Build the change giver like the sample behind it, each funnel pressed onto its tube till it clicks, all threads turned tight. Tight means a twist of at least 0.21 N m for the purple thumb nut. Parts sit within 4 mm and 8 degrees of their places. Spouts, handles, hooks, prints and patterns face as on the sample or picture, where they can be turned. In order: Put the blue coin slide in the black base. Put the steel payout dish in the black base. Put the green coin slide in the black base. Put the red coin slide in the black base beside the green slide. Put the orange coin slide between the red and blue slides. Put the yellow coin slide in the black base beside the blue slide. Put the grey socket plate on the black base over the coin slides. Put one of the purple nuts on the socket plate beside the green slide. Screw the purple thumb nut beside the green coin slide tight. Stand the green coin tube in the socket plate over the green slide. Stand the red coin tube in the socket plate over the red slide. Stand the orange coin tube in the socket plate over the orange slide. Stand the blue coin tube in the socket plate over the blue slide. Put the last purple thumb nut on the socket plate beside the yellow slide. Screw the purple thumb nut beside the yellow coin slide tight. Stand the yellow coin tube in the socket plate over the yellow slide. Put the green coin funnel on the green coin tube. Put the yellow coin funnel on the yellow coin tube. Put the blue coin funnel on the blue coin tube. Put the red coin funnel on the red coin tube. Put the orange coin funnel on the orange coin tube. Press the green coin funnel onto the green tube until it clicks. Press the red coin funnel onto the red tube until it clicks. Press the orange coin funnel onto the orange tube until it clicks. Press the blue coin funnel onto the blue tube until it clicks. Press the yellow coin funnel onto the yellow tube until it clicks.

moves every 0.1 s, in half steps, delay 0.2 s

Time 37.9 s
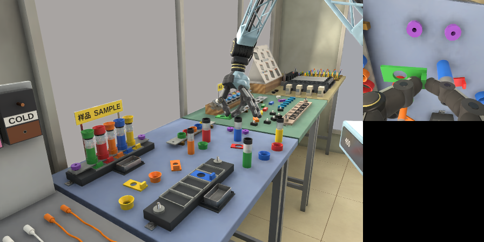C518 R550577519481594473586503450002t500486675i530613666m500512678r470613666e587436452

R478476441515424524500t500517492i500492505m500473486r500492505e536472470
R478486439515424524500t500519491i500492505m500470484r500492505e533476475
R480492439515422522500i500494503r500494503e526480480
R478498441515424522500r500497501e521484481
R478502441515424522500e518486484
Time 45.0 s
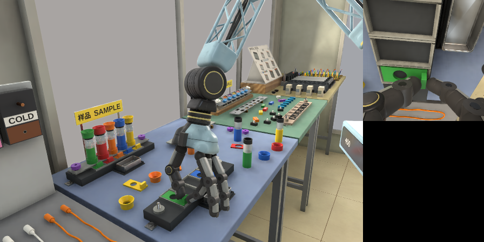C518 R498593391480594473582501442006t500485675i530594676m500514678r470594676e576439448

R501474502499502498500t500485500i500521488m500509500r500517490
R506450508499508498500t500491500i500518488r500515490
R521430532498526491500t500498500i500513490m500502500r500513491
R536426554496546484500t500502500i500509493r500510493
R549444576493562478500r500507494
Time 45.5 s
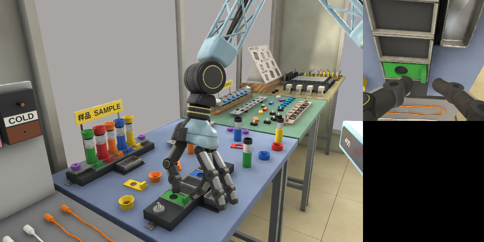C518 R498588391480594473580500440029t500471675i530615665m500524678r470612666e580438449

R555468586494572476500r500504497
R556486588494576474500
R558494591496576474500
R557498593498576477500
R558500591497576479500
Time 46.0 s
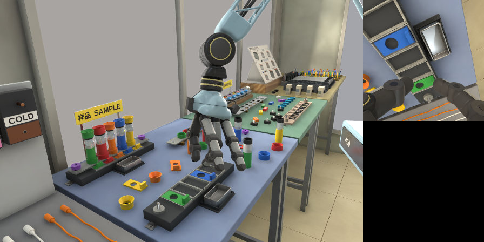C518 R511576409484596478538485408028t500473675i530624657m500525678r470624657e601426443

R559500587499576479500
R558498589499576481500
R556498590500578482500i500500499
R556498590502578482500
R556498590502578482500i500501499
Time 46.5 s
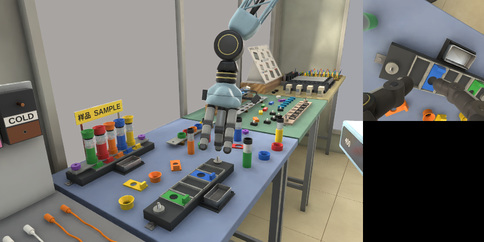C518 R526576432489598484469481407028t500473675i530624657m500525678r470625657e609420434

R556498588502576484500i500505496
R558498589503576486500i500505496
R556498588505578487500i500503497
R556498588505578487500
R556502590507578487500
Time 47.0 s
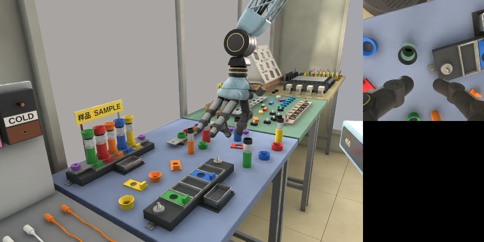C518 R541575455493599490415489449028t500473675i530625657m500525678r470625657e611417427

R556514590507576489500i500503498
R553530583508572492500
R543550568508560494500i500502498
R531564549505544495500
R516568527503524497500
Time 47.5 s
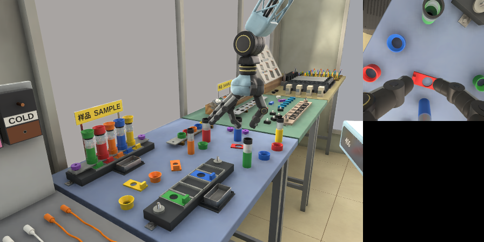C518 R556578477499600497401499515028t500473675i530624658m500525678r470625657e610418429

R505560512502508499500
R500538502
hold
hold
hold
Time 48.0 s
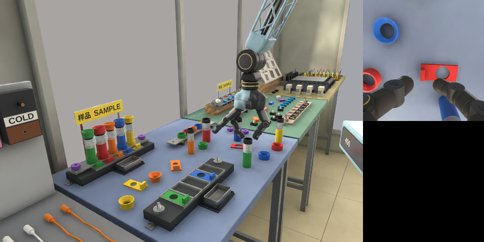C518 R561592484501600499407501536028t500473675i530625657m500525678r470625657e603424440

R500510498m500499500
R502520499t500504500m500496500
R502528499
R500528500m500496500
R500526500t500504500m500496500
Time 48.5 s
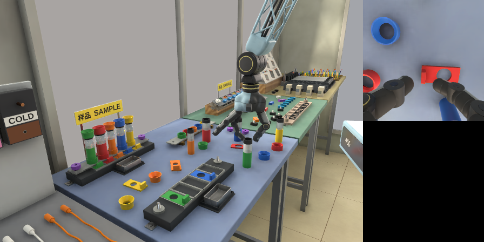C518 R561594484501600499406501535027t500473675i530625657m500524678r470625657e602425441

R500520500t500504500m500496500
R500510500m500496500
Rt500504500m500496500
Rt500504501m500496501
Rm500496500
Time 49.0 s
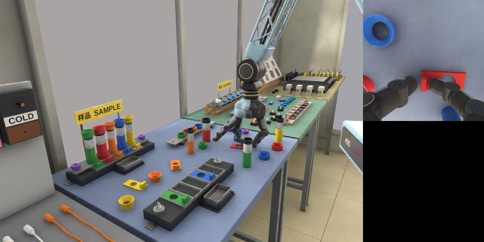C518 R561600484501600499406501535015t500479675i530625657m500518678r470625657e599428445

Rt500504500m500496500
R500496500t500505500m500495500
R500474500t500506500m500495500
R499444498t500503499m500495498
R493408486502502500500t500510495i500494505m500483491r500496503
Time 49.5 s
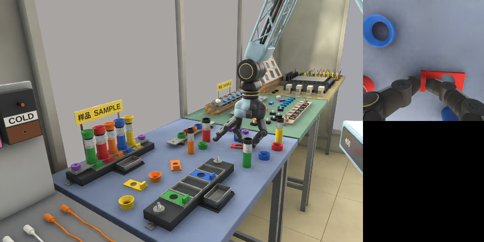C518 R561600484501600500406501535006t500484676i530625657m500513678r470625657e599428445

R483390471502504500500t500517491i500493506m500472484r500493506
R465400444500506500500t500519490i500493506m500470483r500493506
R450424419500508500500t500520491i500492506m500470484r500492506
R436458402500508502500t500519491i500492506r500492506
R433480390500508502500i500492506r500492506
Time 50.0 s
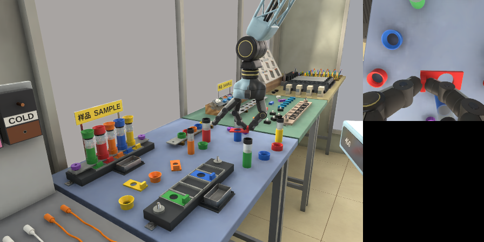C518 R559581480500600501407500537001t500486675i530620661m500511677r470620661e607417427

R429496387500510502500i500492505r500492505
R429500387500510502500i500492505r500492505
R429502387500510502500i500492505r500492505e477500476
R429502387500510502500i500492505r500492505
R429502389498510501500
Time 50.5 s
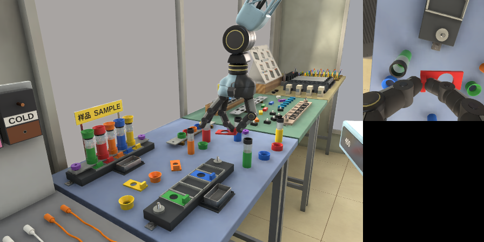C518 R540573452499600502411498545001t500486675i530607670m500511677r470607670e604414412

R429500387499510504500
R429500387499510504500
R431502390499510504500
R432512394498510501500
R438524402500508502500
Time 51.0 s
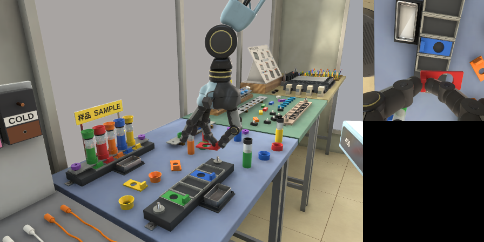C518 R521573423498600503415497553001t500486675i530599675m500511677r470600675e595414406

R450544419500506502500
R462558439500506502500
R478566466
R487560484
R497538497
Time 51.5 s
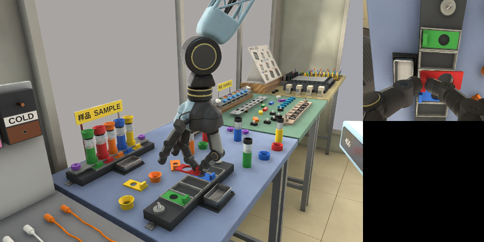C518 R506581401498600504419496559001t500486675i530599675m500511677r470599675e579420402

hold
R502500500500500502500
hold
hold
R498502500
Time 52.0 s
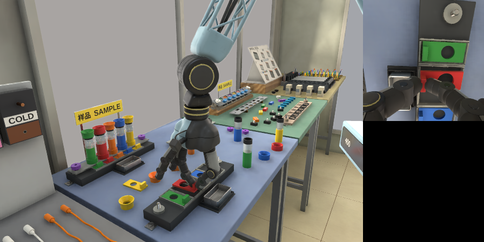C518 R505590399497600503420496560001t500486675i530599675m500511677r470599675e571423402

R498506500
R498512500
R498516500
R500516500
R500516500
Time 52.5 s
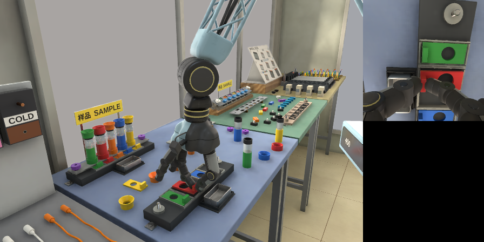C518 R504591399497600503420496560001t500486675i530599675m500511677r470599675e570424402

hold
R500504500
hold
hold
R500500500t500514494m500477489
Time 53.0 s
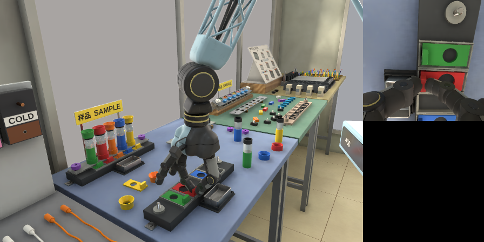C518 R504594399497600503420495560002t500485675i530599675m500511678r470599675e567425402

Rt500505498m500492497
Rt500499500m500500501
Rm500501500
R500500500t500499500
Rm500501499
Rt500497499m500502499
R500496500t500493500i500508495m500508500r500508495
R499478504t500488500i500514491m500513500r500514491e520492511
R497458514500506500500t500491501i500519487m500510501r500519487e534484513
R487448544498522500500i500515489r500515489e537484517
R475454574496538499500i500513490r500512490
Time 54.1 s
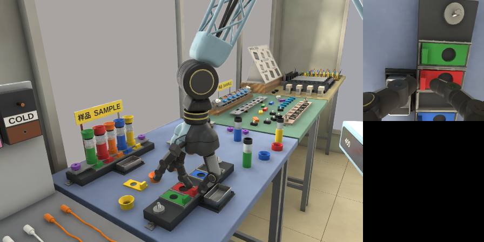C518 R504591399497600503420496560021t500477676i530608670m500522678r470608670e569425403

R467476599496552499500r500508494
R462496610496558499500i500505496r500505496
R462512612498558500500i500502498r500503498
R462518610499556498500
R466522603499554498500i500501499
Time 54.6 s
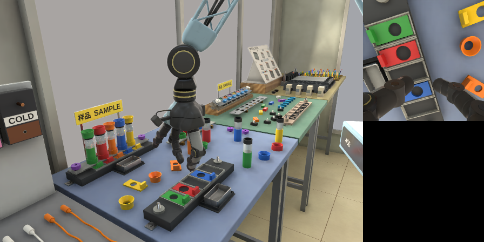C518 R497584420498600501449498586028t500473676i530624658m500525678r470624657e573424409

R469526591498548500500
R477532566500534500500
R487532542502522500500
R493522519502510500500
hold
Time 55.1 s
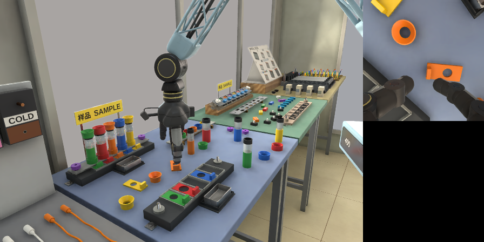C518 R491591443500600500486500599028t500473676i530625657m500525678r470625657e563432418

hold
hold
hold
hold
R502508500t500504500m500496500
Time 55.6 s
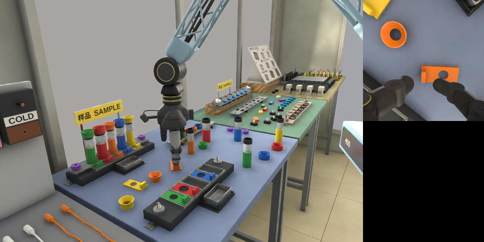C518 R490593445500600500489500599028t500473676i530625657m500525678r470625657e561434419

R504520499t500506500m500495500
R504528499m500495500
R502530500t500506500m500495500e484516515
R500526500t500505500m500495500
R500520500t500505500m500495500
R500512500t500505500m500495500
